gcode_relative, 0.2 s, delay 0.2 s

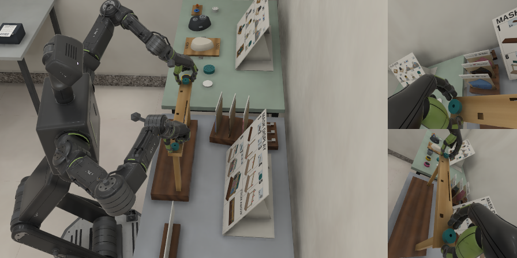R 380 -119 297, 0 -1 -100, 62 79 0, 38, tips 15 20 124, 24 73 125, 7 74 125, -10 40 66, -21 39 60. L 459 242 296, 1 -1 -100, -96 -29 0, 39, tips 15 -20 124, 24 -73 125, 6 -74 125, -10 -40 66, -22 -39 59. Base. Camera 349 -1261 1508, 6 71 -71, 99 -12 -4

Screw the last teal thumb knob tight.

T1 G91 G1 X-1.1 Y-1.2 Z-0.7 A-0.1 B0.1 C23.2 S37.4
T1 M100 (thumb) -0.1 0.9 0.0
T1 M100 (middle) 0.0 -1.1 0.0
T2 G91 G1 X-1.6 Y0.1 Z0.3 A0.0 B0.3 C22.8 S37.3
T2 M100 (thumb) 0.1 -1.2 0.1
T2 M100 (index) 0.0 1.5 0.3
T2 M100 (middle) 0.0 1.7 -0.4
